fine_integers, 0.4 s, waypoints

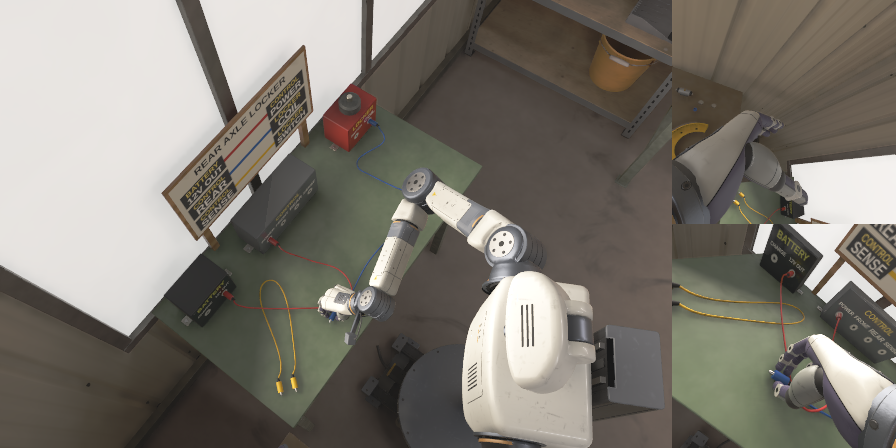R 458 -138 765, 5 8 -100, 95 -32 3, 15, tips 15 33 123, 24 63 125, 6 63 124, -10 40 65, -21 39 59. L 472 279 1370, 79 -54 -29, -42 -82 39, 96, tips 15 12 123, 21 -106 124, 4 -106 125, -13 -107 122, -28 -104 102. Base. Camera 338 229 2265, 10 -39 -92, -99 -16 -4
45850,-13750,76509,-25189,-18137,-1417,1522,1521,3288,12338,2367,6310,12464,584,6309,12418,-999,4009,6496,-2142,3908,5871,47156,27948,137029,21289,-1999,13934,9600,1502,1197,12309,2111,-10564,12424,401,-10617,12530,-1256,-10691,12154,-2816,-10436,10223,0,0,0

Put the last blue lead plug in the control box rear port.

45582,-14603,76509,-25304,-17983,-1466,2236,1460,2884,12430,2410,6515,12500,684,6524,12589,-1022,4087,6567,-2114,3915,5972,47155,27950,136957,21289,-1995,13939,9600,1501,1195,12309,2111,-10562,12425,401,-10616,12531,-1257,-10691,12154,-2816,-10435,10223,4,-1,5
